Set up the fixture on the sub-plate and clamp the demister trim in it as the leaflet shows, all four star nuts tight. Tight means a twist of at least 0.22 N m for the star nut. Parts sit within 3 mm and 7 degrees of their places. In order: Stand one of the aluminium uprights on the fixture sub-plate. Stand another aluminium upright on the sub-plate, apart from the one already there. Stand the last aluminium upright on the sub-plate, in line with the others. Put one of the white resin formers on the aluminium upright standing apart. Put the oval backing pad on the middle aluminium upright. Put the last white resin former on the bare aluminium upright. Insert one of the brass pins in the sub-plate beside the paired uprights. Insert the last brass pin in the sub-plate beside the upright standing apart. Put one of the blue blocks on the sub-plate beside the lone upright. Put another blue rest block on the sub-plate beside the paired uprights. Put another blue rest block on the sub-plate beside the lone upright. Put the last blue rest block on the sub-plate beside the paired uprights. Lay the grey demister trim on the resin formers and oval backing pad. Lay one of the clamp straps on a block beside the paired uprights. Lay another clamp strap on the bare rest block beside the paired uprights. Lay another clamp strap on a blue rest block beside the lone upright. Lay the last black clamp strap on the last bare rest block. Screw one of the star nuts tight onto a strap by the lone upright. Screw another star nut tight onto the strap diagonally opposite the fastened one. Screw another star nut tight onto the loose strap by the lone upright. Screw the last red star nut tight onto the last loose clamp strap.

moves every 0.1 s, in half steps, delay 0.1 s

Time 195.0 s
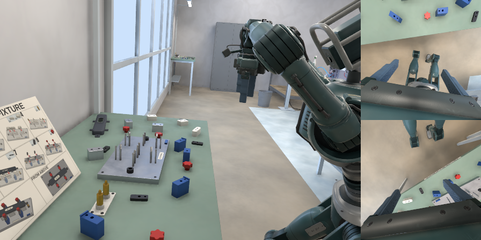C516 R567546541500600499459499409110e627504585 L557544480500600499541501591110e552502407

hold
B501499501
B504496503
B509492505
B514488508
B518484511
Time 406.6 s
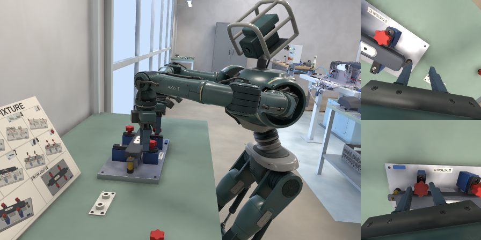C516 R482596535501600500532500405043e492542611 L477589468501600499528499404044e544536437

R500500500500396500460
R500500500500434500460
R500500500500476500460
R500500500500496500467
hold
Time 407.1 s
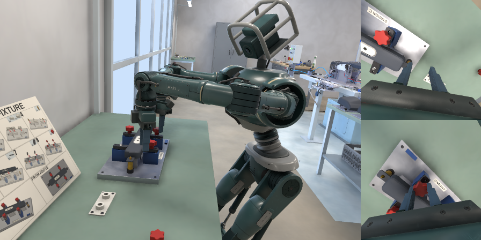C516 R482596535501600499581499442030e492543611 L477589468501600499528499404044e544536437

hold
R500500500502510500500
R500500500502550500500
R500500500500590500500
R500500500500610500500
R500500502502614500500e501488496
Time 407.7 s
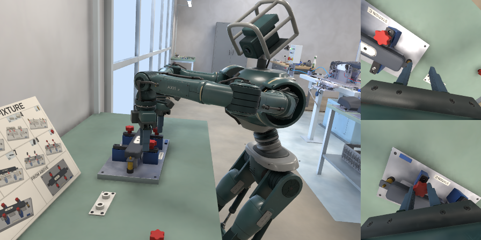C516 R482596535501600499555499416029e492543611 L477589468501600499528499404044e544536437

R500500502500614500500
R500500502500612500500
R500500502500614500500
R500500502500616500500
R500500502500614498500e501488496
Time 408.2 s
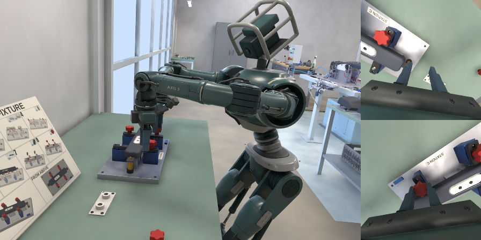C516 R482596535501600499451500413029e492541611 L477589468501600499528499404044e544536437

R500500502500614500500
R500500502500614500500
R500500502500614498500
R500500502500614500500
R500500502500614500500e502484499
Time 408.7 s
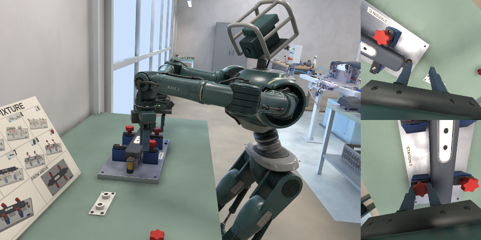C516 R482596535501600500400501503029e493539610 L477589468501600499528499404044e544536437

R500500502500614500500
R500500502500614500500
R500500502500616500500
R500500502500616500500
R500500502500614500500
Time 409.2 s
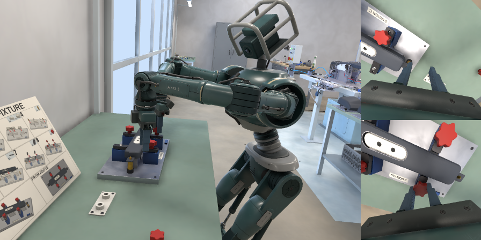C516 R482596535501600500457500590029e493536610 L477589468501600499528499404044e544536437

R500500502500612500500
R500500502500614500500e503484497
R500500502500614500500
R500500502500614500500
R500500502500606500500
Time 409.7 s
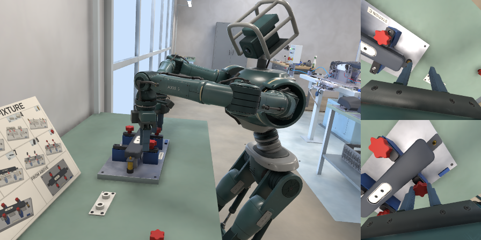C516 R482596535501600500560500580029e494532610 L477589468501600499528499404044e544536437

R500500502500566500500
hold
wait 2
R500500502500500500514
hold
hold
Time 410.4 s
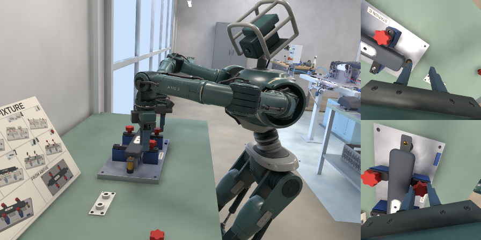C516 R482596535501600500592499540029e494531609 L477589468501600499528499404044e544536437

hold
hold
hold
hold
hold
R500500500500474500500
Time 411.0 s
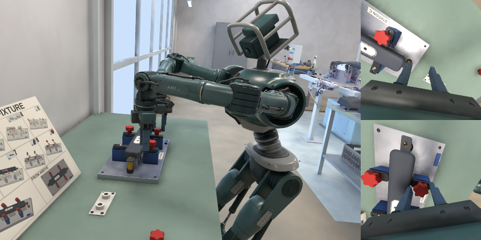C516 R482596535501600500592499540043e494531610 L477589468501600499528499404044e544536437

R500500500500428500500
R500500500500396500500e498508500
R500500500500386500500
R500500498500384500500
R500502500500386500500
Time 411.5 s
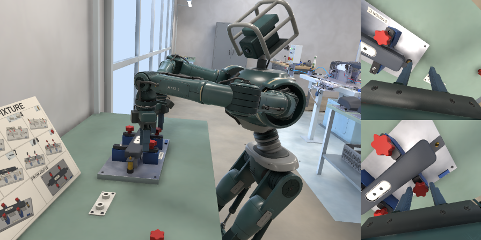C516 R482596535501600500535500594043e494532610 L477589468501600499528499404044e544536437

R500500500500386500500
R500500500500388500500
R500500500500386500500
R500500500500386500500
R500500500500386500500
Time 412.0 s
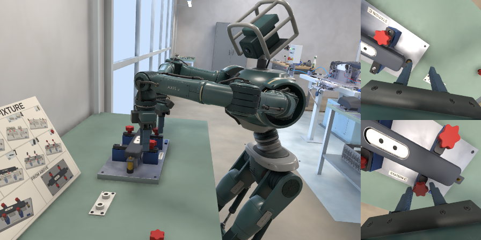C516 R482596535501600500433500574043e493537610 L477589468501600499528499404044e544536437

R500500500500386500500
R500500498500386500500
R500502500500386500500e500504502
R500500500500386498500
R500498500500388498500
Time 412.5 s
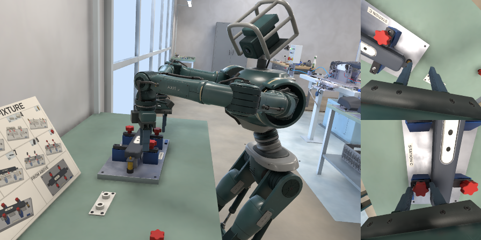C516 R482596535500600500403500474043e492539610 L477589468501600499528499404044e544536437

R500500498500388500500
R500502500498386500500
R500500500500386500500
R500500500500386500500
R500500500500388500500
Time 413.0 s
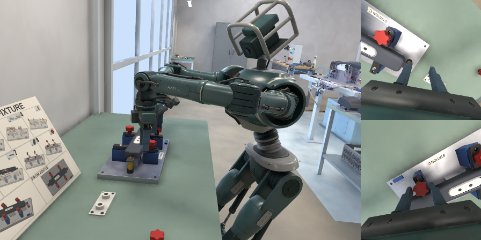C516 R482596535501600500478500402043e492542611 L477589468501600499528499404044e544536437

R500500500500386500500
R500500500500386500500
R500500500500388500500
R500500500500412500460
R500500500500458500460
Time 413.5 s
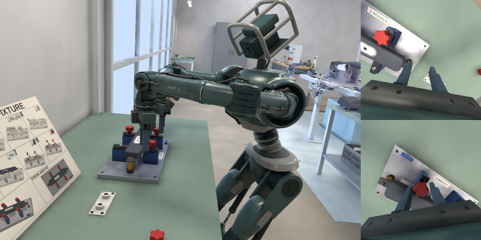C516 R482596535501600500574499433043e492544611 L477589468501600499528499404044e544536437

R500500500500490500460
R500500500500500500467
hold
hold
R500500500502526500500e500492498
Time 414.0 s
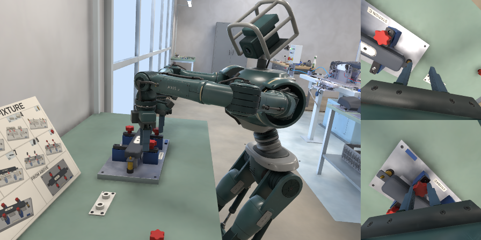C516 R482596535501600499581499441029e492544611 L477589468501600499528499404044e544536437

R500500500502572500500
R500500500502604500500
R500500500502612500500
R500500502500614500500e501486496
R500500502500614500500
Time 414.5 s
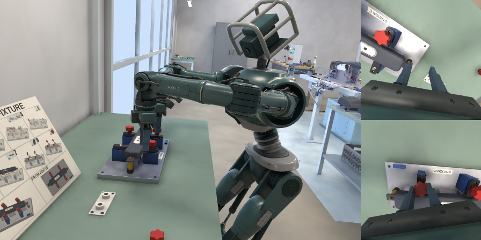C516 R482596535501600499515499401029e492543611 L477589468501600499528499404044e544536437

R500500502500616500500
R500500502500614498500
R500500502500614498500
R500500502500614500500
R500500502500614500500
